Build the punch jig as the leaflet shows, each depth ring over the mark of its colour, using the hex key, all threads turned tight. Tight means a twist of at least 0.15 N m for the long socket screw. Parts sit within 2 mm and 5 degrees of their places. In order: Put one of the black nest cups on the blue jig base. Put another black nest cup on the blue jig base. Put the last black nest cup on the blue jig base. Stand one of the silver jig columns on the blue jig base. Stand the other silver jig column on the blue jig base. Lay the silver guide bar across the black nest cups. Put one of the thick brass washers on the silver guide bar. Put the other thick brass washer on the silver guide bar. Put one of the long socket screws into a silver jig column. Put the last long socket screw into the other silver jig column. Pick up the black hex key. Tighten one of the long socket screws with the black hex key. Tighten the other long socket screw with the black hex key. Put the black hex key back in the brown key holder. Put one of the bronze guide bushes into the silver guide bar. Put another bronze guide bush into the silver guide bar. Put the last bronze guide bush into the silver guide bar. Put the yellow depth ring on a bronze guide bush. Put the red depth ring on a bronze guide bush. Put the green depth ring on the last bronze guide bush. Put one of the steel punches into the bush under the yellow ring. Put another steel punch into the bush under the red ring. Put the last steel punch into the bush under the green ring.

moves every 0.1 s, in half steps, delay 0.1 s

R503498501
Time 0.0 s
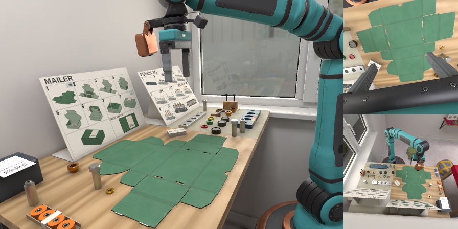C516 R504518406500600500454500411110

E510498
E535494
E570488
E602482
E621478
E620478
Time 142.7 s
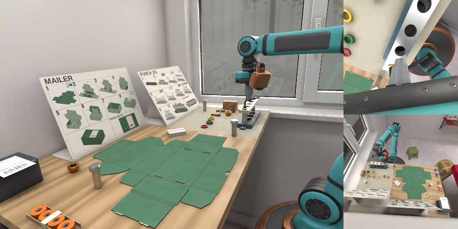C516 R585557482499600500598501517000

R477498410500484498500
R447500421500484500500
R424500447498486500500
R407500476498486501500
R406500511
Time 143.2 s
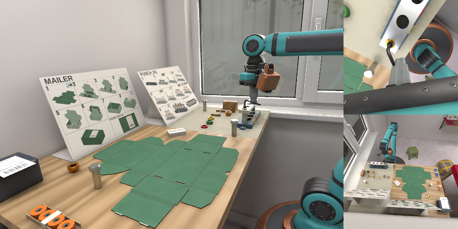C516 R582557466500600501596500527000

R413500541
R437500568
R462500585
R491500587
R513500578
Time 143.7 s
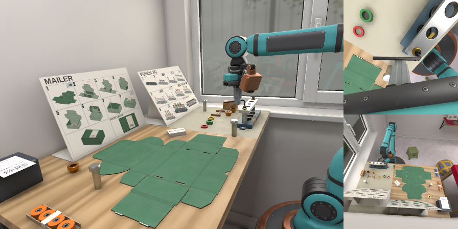C516 R567557472500600500595500531000

R526498561
R531498542
R524498524
hold
R507498504
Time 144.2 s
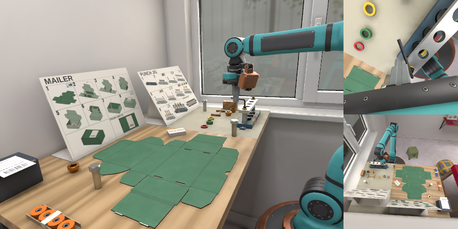C516 R569557484499600499595501531000

hold
hold
hold
R499480497
R498464493
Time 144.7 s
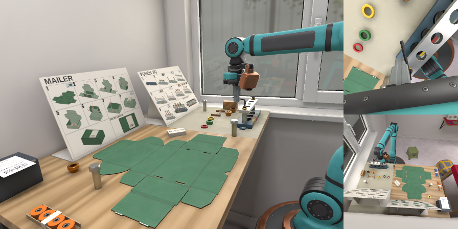C516 R571557485500600500595500531000

R508454482
R520458471500500500524
R533470462
R538482462
R531494470
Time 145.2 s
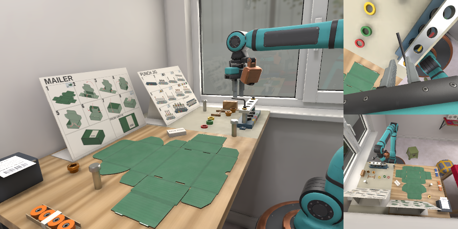C516 R572551483500600500595500531021

hold
hold
hold
hold
hold
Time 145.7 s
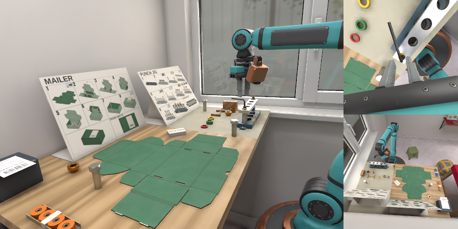C516 R576550479500600500595500531024

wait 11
R501508498500494500500
R501520498500488500500
R501530498
R503532499500492500500
R503524499
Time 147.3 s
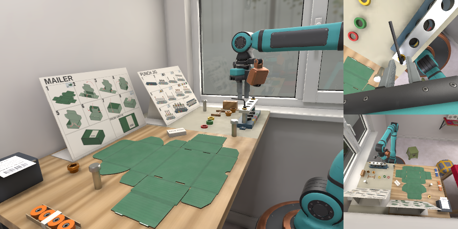C516 R576553478500600500594500535024

hold
hold
hold
R501498498500500500476
hold
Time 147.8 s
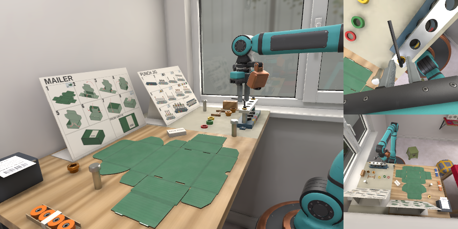C516 R576556478500600500593500536024

hold
hold
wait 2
R502498501500516500500
R504498501500532500500
R506498500500548500500
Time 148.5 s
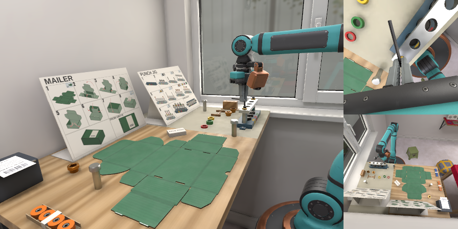C516 R576556478500600500594500534005

R508498501500556500500
R508498500500558500500
R508500499500558500500
R508500499500558500500
R508500500500558500500
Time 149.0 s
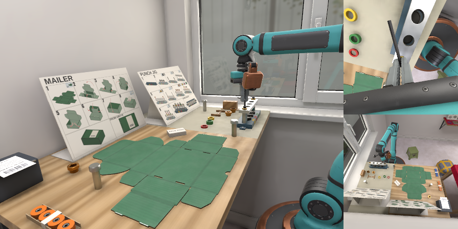C516 R577556479500600500600500499005

R508500500500558500500
R506500499500556500500
R506500499500542500500
hold
hold
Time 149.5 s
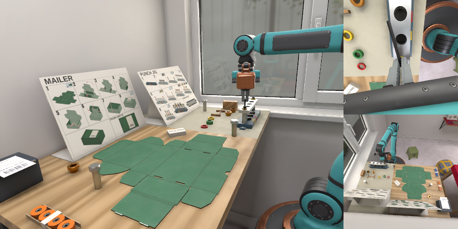C516 R578556478500600500595500469005

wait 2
R503500501498504501500
R503500501498502501500
R501500502498492501500
R501500502498484501500
R501500502500482500500
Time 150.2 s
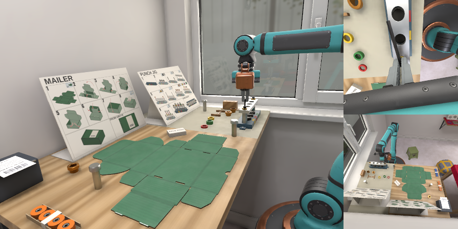C516 R578556478500600500593500464005

hold
hold
hold
hold
R500498500500500500515
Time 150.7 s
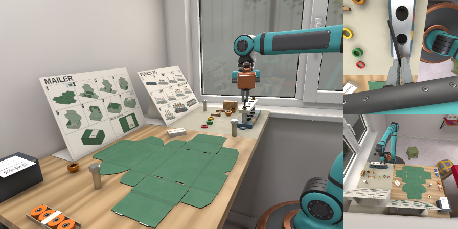C516 R578556478500600500596500472005

hold
hold
R502498499
hold
hold
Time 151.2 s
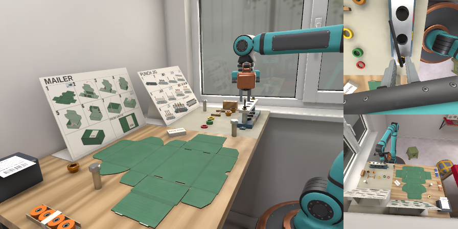C516 R578556478500600500596500472020

R502484499
R502470499501500502500
R503462503504500513500
R506466505507500529500
R509480508510502549500
R511494509515502564500
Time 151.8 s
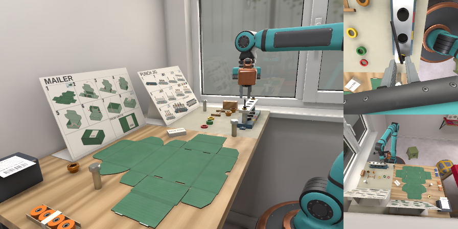C516 R578551479495600501596505472020

R514502511517504572500
R514504512518504574500
R514504512518504572500
R512504513518504570500
R513504513517504566500
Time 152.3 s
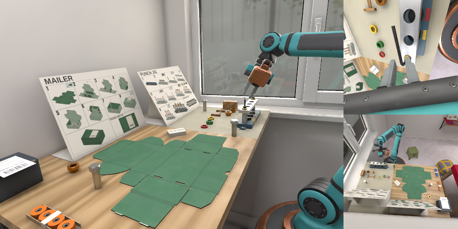C516 R580551481454588509584547473020

R513502513518504566500
R515500512515504562500
R515498512514504557500
R512498510512502543500
R507498508509502527500
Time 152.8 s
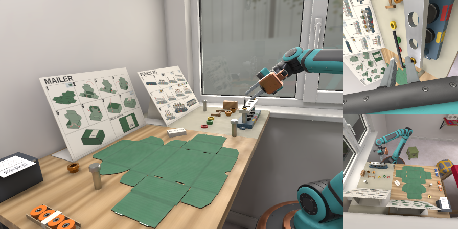C516 R582552482424563517559577477020

hold
hold
hold
hold
hold
hold
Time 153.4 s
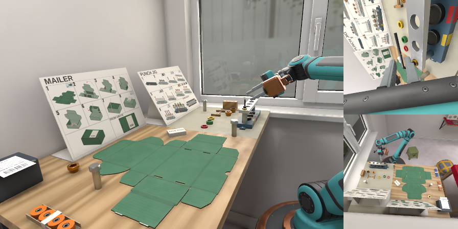C516 R583552483416550521546586480020

hold
R502500504
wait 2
R494506507498500501500
R484512509496502502500
R476516510
R475516509
R483510506
R491506504
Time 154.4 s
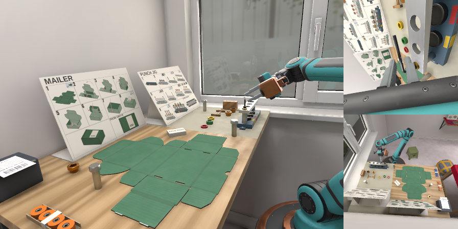C516 R580554484416550521546586479020

hold
hold
hold
R501500502500500500480
hold
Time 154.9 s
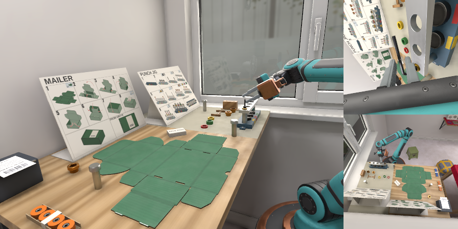C516 R579555485416550521546586479020

hold
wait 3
R501486502
R502472504499502498500
R500454513497516493500
R500444524492532488500
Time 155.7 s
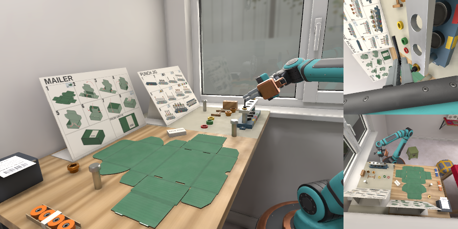C516 R579554485416550521546586479005

R499452534490546480500
R500462538488556477500
R501472539488560477500
R500476542487562478500
R499478540485562479500
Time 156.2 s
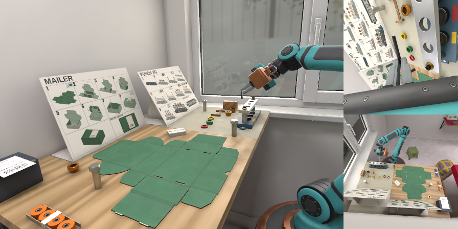C516 R578546490431562538548578460005

R498478541482564478500
R498480541478568480500
R499480544472576481500
R498482547467584481500
R497486548461592484500
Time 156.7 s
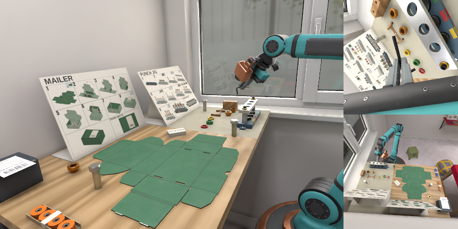C516 R578543497460576552536565433005

R496488548456598487500
R494492546455602492500
R492496543452604497500
R488500542452604503500
R487504540451604510500
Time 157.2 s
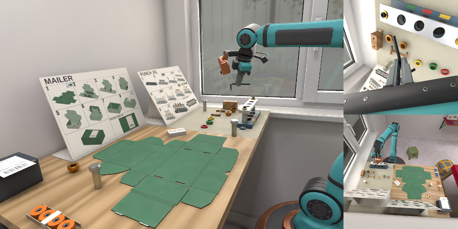C516 R577541506496591541489541409005

R483508539453602517500
R481514538456602525500
R477522541460602530500
R474530542464602535500
R472542545470600538500
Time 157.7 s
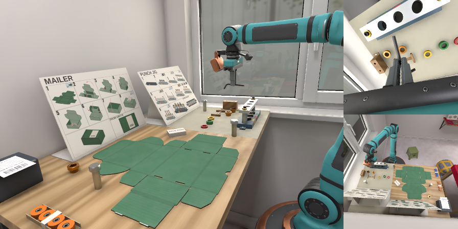C516 R574543514503599511430509430005

R471554548477600543500
R471570550483600546500
R470582553489602547500
R471594556495602550500
R471600557502600549500
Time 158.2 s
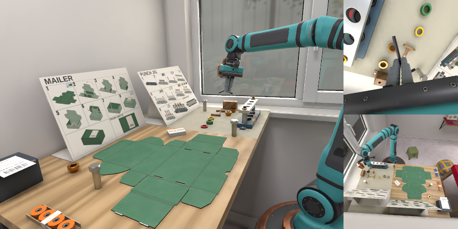C516 R568554523478598500403478488005

R477604552509590544500
R483602545512576537500
R490592530509552524500
R494572517508530514500
R499546507
